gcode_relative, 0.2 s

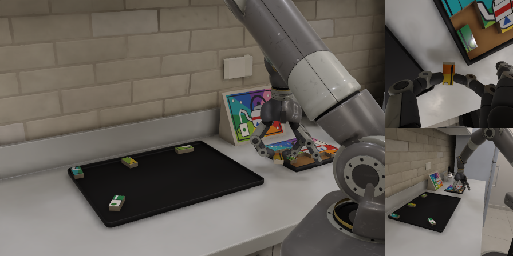R 412 -383 55, 0 0 -100, -85 -52 0, 19, tips 0 -23 158, 30 111 168, 0 19 160, -30 109 169. Base. Camera -93 733 562, 55 -76 -33, -81 -58 -1

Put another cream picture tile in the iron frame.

G91 G1 X-22.8 Y-50.4 Z-1.3 A0.4 B0.0 C-18.5 S4.2
